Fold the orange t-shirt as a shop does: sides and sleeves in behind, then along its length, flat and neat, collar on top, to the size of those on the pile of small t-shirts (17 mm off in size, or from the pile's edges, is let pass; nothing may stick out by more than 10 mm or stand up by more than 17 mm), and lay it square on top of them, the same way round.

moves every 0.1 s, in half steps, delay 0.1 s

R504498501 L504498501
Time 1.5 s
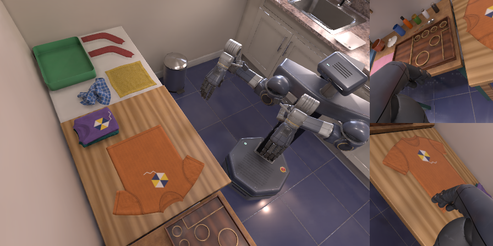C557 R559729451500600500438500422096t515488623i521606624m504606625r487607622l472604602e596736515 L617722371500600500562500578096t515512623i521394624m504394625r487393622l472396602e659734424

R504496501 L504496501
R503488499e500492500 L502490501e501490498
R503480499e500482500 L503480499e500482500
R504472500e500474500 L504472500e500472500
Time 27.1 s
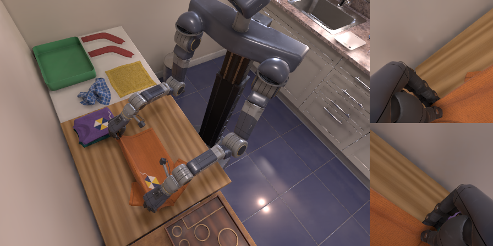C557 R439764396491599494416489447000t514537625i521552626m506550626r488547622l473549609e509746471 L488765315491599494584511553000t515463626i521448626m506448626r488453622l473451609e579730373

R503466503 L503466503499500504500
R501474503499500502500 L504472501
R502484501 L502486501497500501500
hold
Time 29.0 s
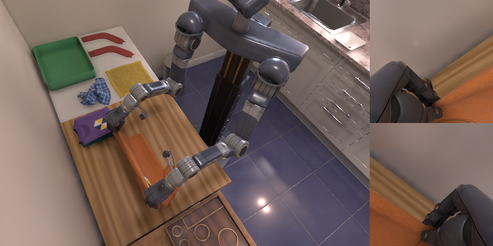C557 R439746394485598490418482446000t515537625i521552626m506550626r488547622l473549609e504744467 L490746315485598490582518554000t515463626i521448626m506448626r488453622l473451609e580729372

R499454491498496506500 L510454497497496503500
R500452489498496506500 L512452496496496505500
R499454485497496503500 L515452495498496506500
R500454483496494505500i498478490 L517454494499494504500
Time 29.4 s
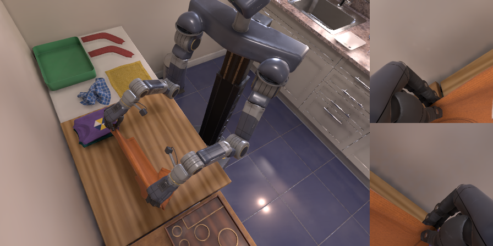C557 R438737392482598488420479444000t515537625i521552626m506550626r488547622l473549609e501743463 L491737313482598488580522556000t515463626i521447626m506448626r488453622l473451609e580728371

R499454480496492505500 L517454494497494503500
R499454480496492505500 L515454493496494505500
R499456480496494505500 L517456494496492505500e505492487
R500458477496494505500 L519458494496492505500
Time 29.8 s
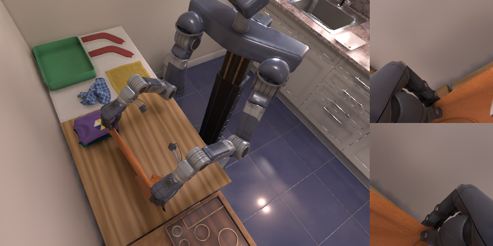C557 R437726386479596484424474441000t515537625i521551626m506550626r488547622l473549609e495739457 L495726311479597484576526560000t515463626i521447626m506448626r488453622l473451609e581726368

R499460474496492505500 L520460493496492505500
R498460471496490505500 L521460491496492505500
R497460469496490505500 L522462491496490505500
R496464466496488505500 L525462490496488505500
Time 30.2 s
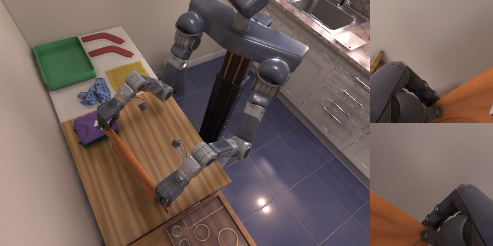C557 R437718380477595480429470437000t515537625i521551626m506550626r488547622l473549609e492736453 L499718309477595480572530563000t515462626i521447626m506447626r488453622l473451609e582726367

R497464463494488504500 L526464488497488503500
R497466458495488502500 L528466489495486502500
R495468456496486505500 L527468491494486504500
R495470456496484505500 L528470489497486503500
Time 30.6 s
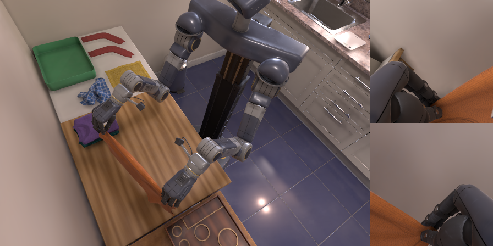C557 R435710370477594475436466431000t515537625i521551626m506550626r488547622l473549609e487731447 L504710306477594475564534569000t515462626i521447626m506447626r488453622l473451609e582725366

R498472454495484502500 L528472489497486503500
R499474452495486502500 L527474491497486503500
R499476452494486504500 L527476491495486502500
R498478454494486504500 L525476490495486502500
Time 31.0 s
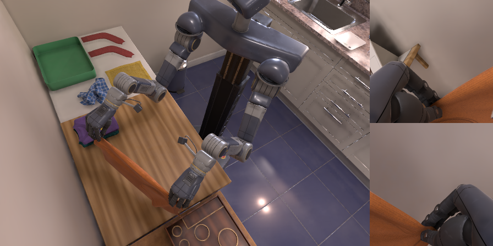C557 R435705359478593470445462425000t515537625i521551626m506550626r488547622l473549609e484725442 L510705303478593470555538574000t515462626i521447626m506447626r488453622l473451609e583724365

R497480456495488502500 L524480492497486503500
R498482459495488502500 L522484493497486503500
R499484463497488503500 L519486494497488501500
R500486466497490501500 L517486496497490501500
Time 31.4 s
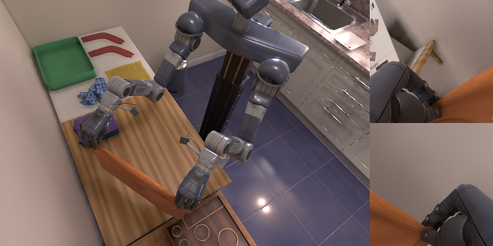C557 R434700348479591465455459421000t515537625i521551626m506550626r488547622l473549609e481719436 L516700300479591465545541579000t515462626i521447626m506447626r488453622l473451609e583724365

R501490475497492501500 L513490499497492501500
R502494490497496501500 L506494500
hold
hold
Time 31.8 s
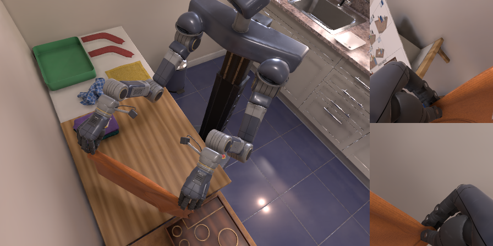C557 R434699344480591463458458420000t515538625i521551626m506550626r488547622l473549609e480716435 L517699300480591463542542580000t515462626i521447626m506447626r488453622l473451609e583723364

hold
L501500503
hold
hold
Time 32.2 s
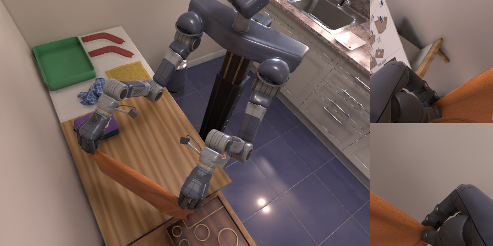C557 R434699344480591463458458420000t515538625i521551626m506550626r488547622l473549609e480717435 L517699300480591463542542580000t515462626i521447626m506447626r488453622l473451609e583723364

hold
hold
hold
hold
